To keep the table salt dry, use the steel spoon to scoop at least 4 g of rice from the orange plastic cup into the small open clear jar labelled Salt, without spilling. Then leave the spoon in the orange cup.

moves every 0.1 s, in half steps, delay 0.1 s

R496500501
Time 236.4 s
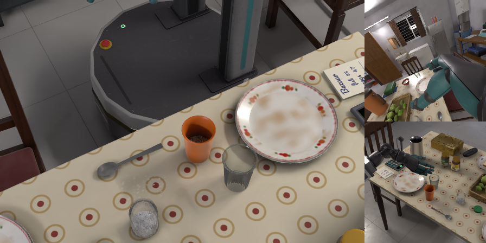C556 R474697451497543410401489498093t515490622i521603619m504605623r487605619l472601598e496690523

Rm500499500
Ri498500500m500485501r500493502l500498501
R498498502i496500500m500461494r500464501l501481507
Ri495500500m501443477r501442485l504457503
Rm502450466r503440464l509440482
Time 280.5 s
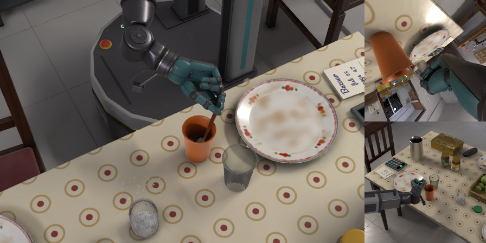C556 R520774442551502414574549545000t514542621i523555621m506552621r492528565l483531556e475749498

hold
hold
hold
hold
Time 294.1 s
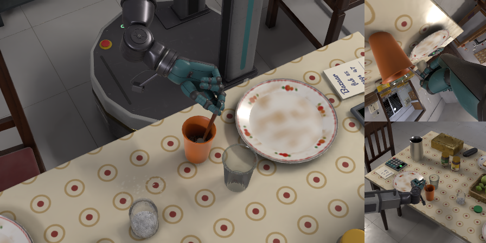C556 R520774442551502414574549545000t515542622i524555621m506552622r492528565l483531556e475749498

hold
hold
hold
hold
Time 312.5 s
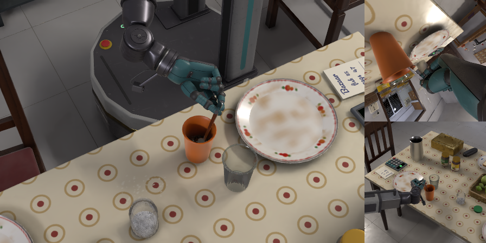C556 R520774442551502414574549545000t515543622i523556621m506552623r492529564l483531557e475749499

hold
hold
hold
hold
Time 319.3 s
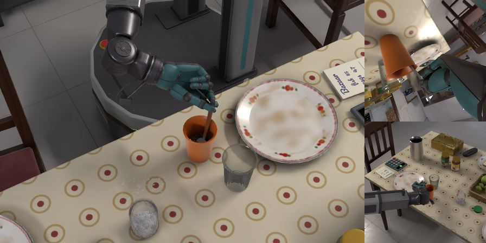C556 R517774444574505433553557563000t516543622i523557622m506551622r492529564l483531557e467747487

hold
hold
hold
hold
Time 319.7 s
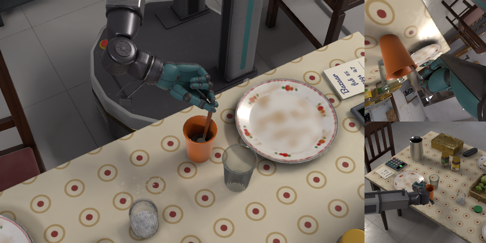C556 R517774444574505433553557563000t516543622i523557622m506551622r492529564l483531557e467747487

hold
hold
hold
Rt502539474
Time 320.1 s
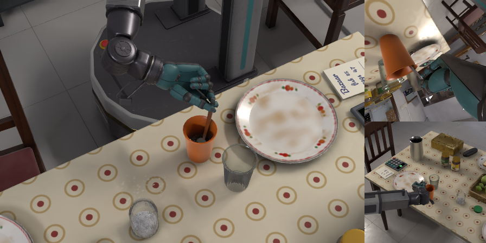C556 R517774444574505433553557563000t516543622i523557622m506551622r492529564l483531557e467747487

hold
hold
hold
hold
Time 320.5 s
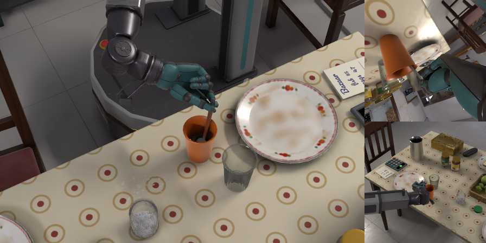C556 R517774444574505433553557563000t515543622i523557622m506551622r492529564l483531557e467747487

hold
hold
hold
hold
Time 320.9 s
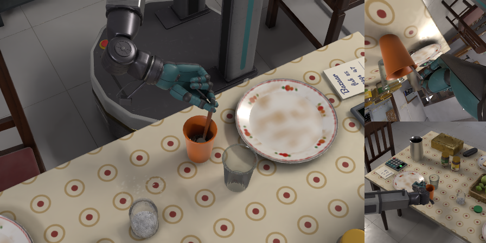C556 R517774444574505433553557563000t515543622i523557622m506551622r492529564l483531557e467747487

hold
hold
hold
hold
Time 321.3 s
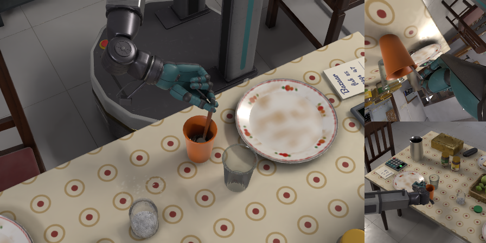C556 R517774444574505433553557563000t515543622i523557622m506551622r492529564l483531557e467747487

hold
hold
hold
hold
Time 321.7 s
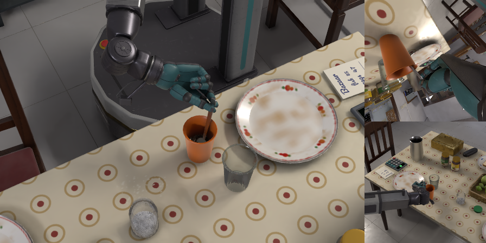C556 R517774444574505433553557563000t515543622i523557622m506551622r492529564l483531557e467747487

hold
hold
hold
hold
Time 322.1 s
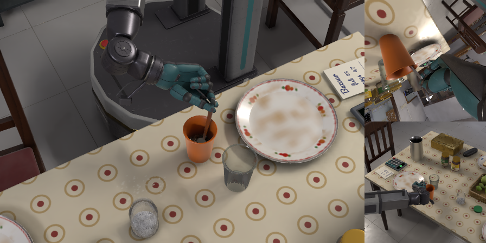C556 R517774444574505433553557563000t515543622i523557622m506551622r492529564l483531557e467747487

hold
hold
hold
hold
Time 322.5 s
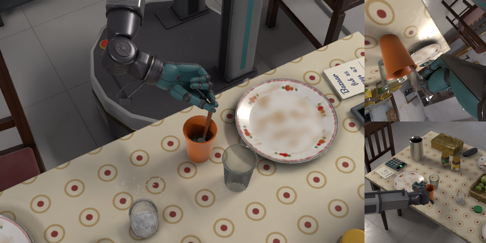C556 R517774444574505433553557563000t515543622i523557622m506551622r492529564l483531557e467747487

hold
hold
Rt501539474i498487495m497474480
hold
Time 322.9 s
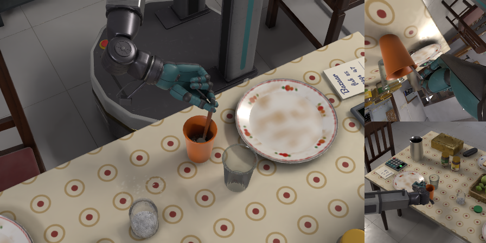C556 R517774444574505433553557563000t515543622i523557622m506551622r492529564l483531557e467747487

hold
hold
hold
hold
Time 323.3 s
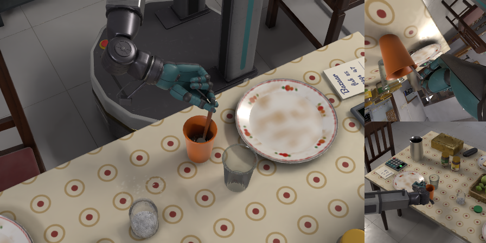C556 R517774444574505433554557563000t515543622i524557622m506551622r492529564l483531557e467747487

hold
hold
hold
hold
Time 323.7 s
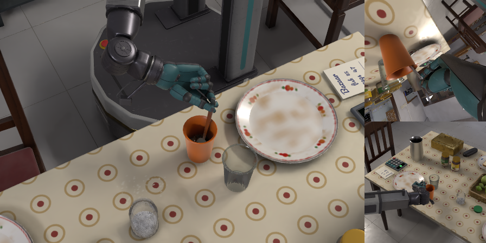C556 R517774444574505433554557563000t515543622i524557622m506551622r492529564l483531557e467747487

hold
hold
hold
hold
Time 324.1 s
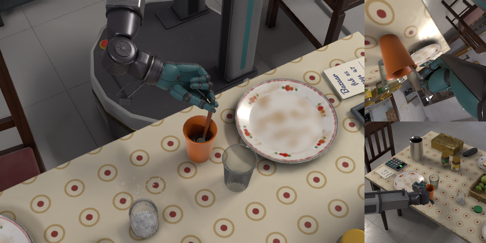C556 R517774444574505433554557563000t515543622i524557622m506551622r492529564l483531557e467747487

hold
hold
hold
hold
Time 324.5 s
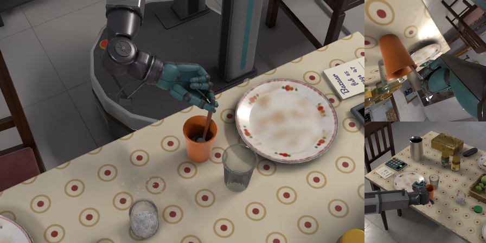C556 R517774444574505433554557563000t515543622i524557622m506551622r492529564l483531557e467747487

hold
hold
hold
hold
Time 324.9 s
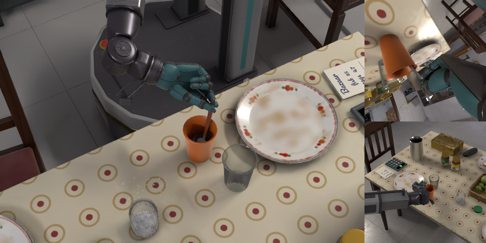C556 R517774444574505433554557563000t515543622i524557622m506551622r492529564l483531557e467747487

hold
hold
hold
hold
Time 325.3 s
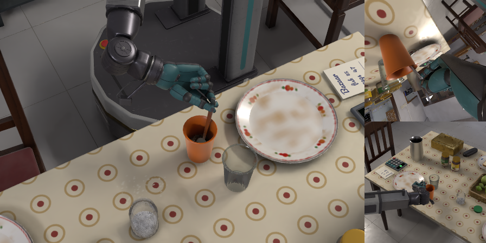C556 R517774444574505433554557563000t515543622i524557622m506551622r492529564l483531557e467747487

hold
hold
hold
hold
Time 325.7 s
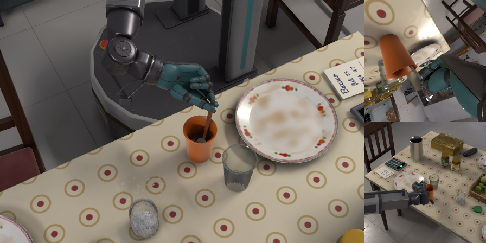C556 R517774444574505433554557563000t515543622i524557622m506551622r492529564l483531557e467747487

hold
hold
hold
hold
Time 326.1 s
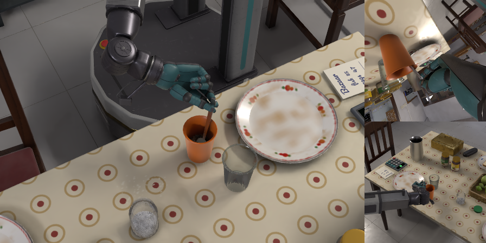C556 R517774444574505433554557563000t515543622i524557622m506551622r492529564l483531557e467747487

hold
hold
hold
hold
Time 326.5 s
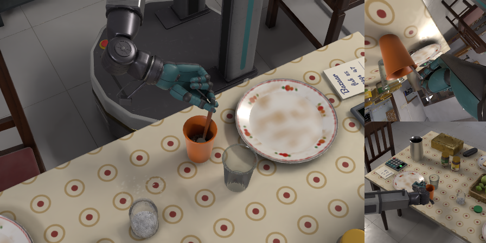C556 R517774444574505433554557563000t515543622i524557622m506551622r492529564l483531557e467747487

hold
R497478504
R499456504
R501442506
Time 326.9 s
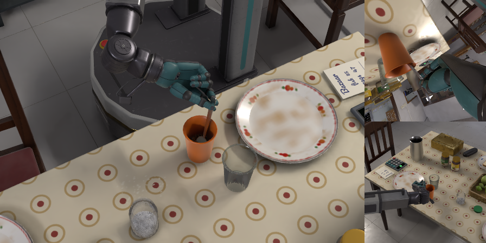C556 R516772445574505433553557563000t515543622i524557622m506551622r492529564l483531557e467746487

R503440507
R503450507
R501464504
R497482504
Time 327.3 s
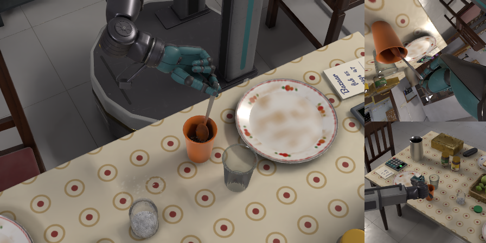C556 R517761446574506432553557563000t515543622i524557621m506551622r492529564l483531557e468736489

R498494502
hold
hold
hold
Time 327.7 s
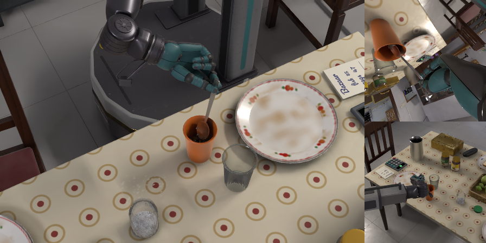C556 R518759446574505433553557563000t515543622i524557621m506551622r492529564l483531557e468734489

R491524502498488502500
R485548501495478505500
R488552500493480507500
R493544503490488508500
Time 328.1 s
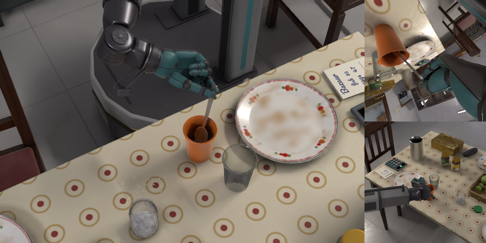C556 R516766446580505440546560566000t515543622i524557621m506551622r492529564l483531557e467738486

R494536499488492508500
R491534494491494506500
R491522494495496503500
hold
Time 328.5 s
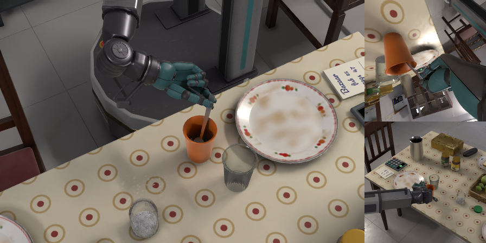C556 R515774446583505444539566564000t515543622i524557621m506551622r492529564l483531557e466745483

hold
hold
hold
hold
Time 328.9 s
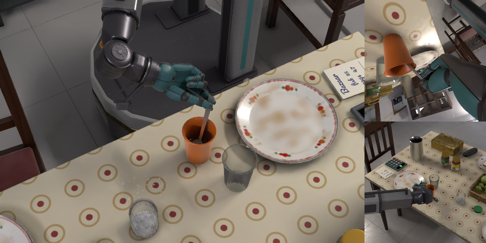C556 R515774446583505445539566564000t515543622i524556621m506551622r492529564l483531557e466745483

hold
hold
hold
hold
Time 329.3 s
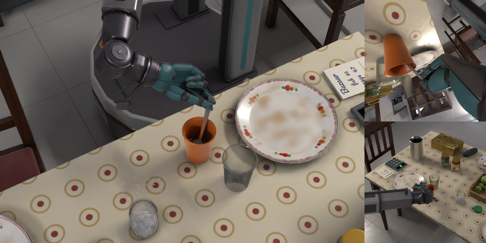C556 R515774446583505445539566564000t515543622i524556621m506551622r492529564l483531557e466745483

hold
hold
hold
hold
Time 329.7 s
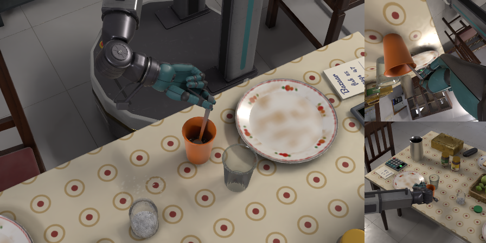C556 R515774446583505445539566564000t515543622i524556621m506551622r492529564l483531557e466745483

hold
hold
hold
hold
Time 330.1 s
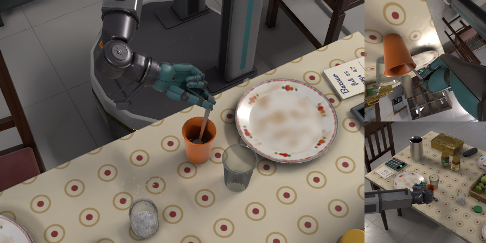C556 R515774446583505445539566564000t515543622i524556621m506551622r492529564l483531557e466745483

Ri497486495m496474481
hold
hold
hold
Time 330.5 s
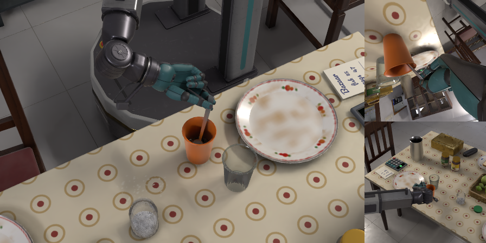C556 R515774446583505445539566564000t515542622i524556622m507551622r492529564l483531557e466745483

hold
hold
hold
hold
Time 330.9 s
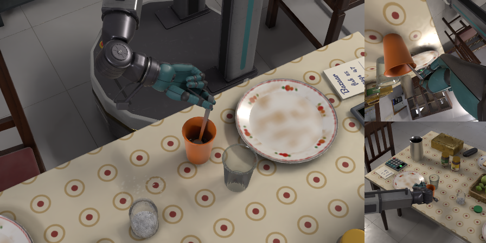C556 R515774446583505445539566564000t515542622i524556622m507551622r492529564l483531557e466745483

hold
hold
hold
hold
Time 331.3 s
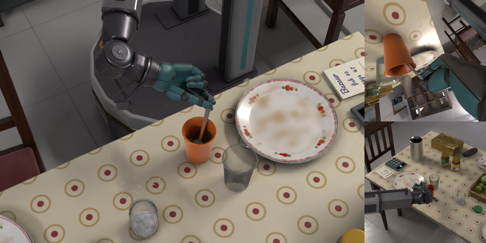C556 R515774446583505445539566564000t515542622i524556622m507551622r492529564l483531557e466745483

hold
hold
hold
Rt502540473
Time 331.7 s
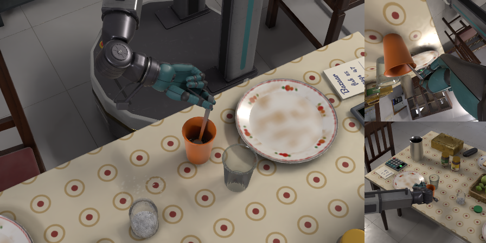C556 R515774446583505445539566564000t515542622i524556622m507551622r492529564l483531557e466745483

hold
hold
hold
hold
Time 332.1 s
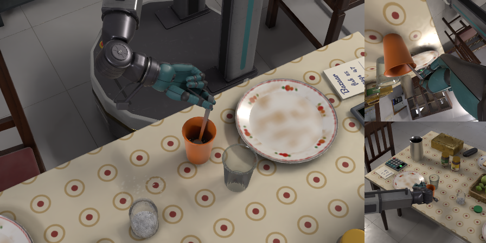C556 R515774446583505445539566564000t515542622i524556622m507551622r492529564l483531557e466745483

hold
hold
hold
hold
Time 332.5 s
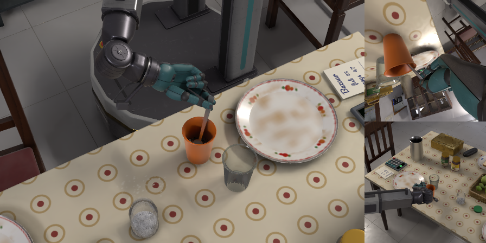C556 R515774446583505445539566564000t515542622i524556622m507551622r492529564l483531557e466745483

hold
hold
hold
hold
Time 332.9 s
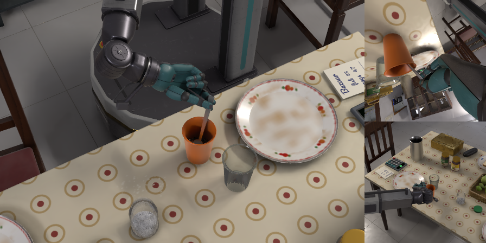C556 R515774446583505445539566564000t515542622i524556622m507551622r492529564l483531557e466745483

hold
hold
hold
hold
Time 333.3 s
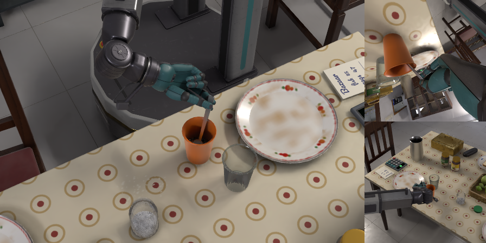C556 R515774446583505445539566564000t515542622i524556622m507551622r492529564l483531557e466745483

hold
hold
hold
hold
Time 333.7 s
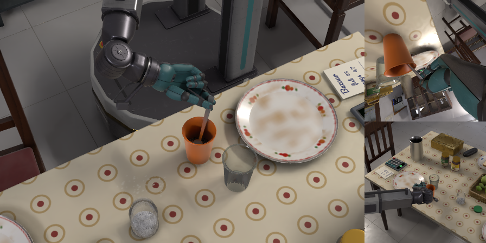C556 R515774446583505445539566564000t515542622i524556622m507551622r492529564l483531557e466745483

hold
hold
hold
hold
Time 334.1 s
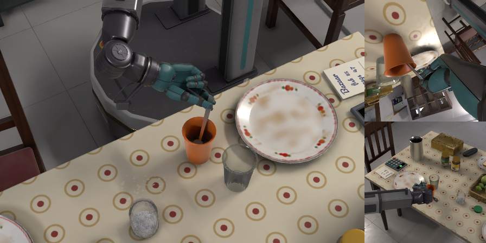C556 R515774446583505445539566564000t515542622i524556622m507551622r492529564l483531557e466745483

hold
hold
Ri497485495m496475482
hold
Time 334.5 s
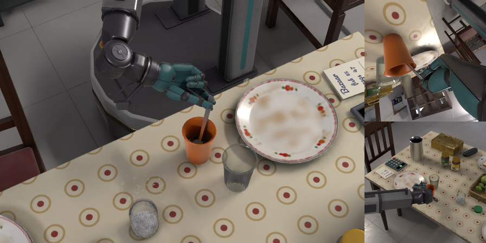C556 R515774446583505445539566564000t515543622i524556622m507551622r492529564l483531557e466745483

hold
hold
hold
hold
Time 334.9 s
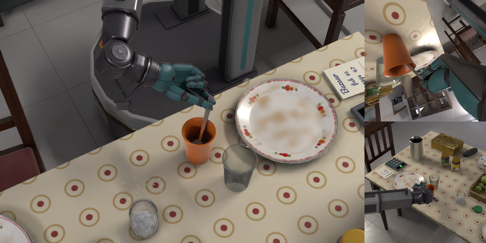C556 R515774446583505445539566564000t515542622i524556621m507551622r492529564l483531557e466745483

hold
hold
R508486520473500515500
R518478542443500531500
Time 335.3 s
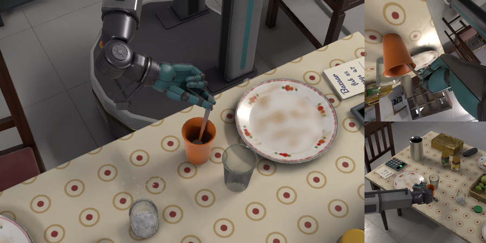C556 R515774446583505444538568563000t515542622i524556621m506551622r492529564l483531557e466745483

R518492565421490539500
R510516573408478543500
R499536567400472543500
R488546551401472537500
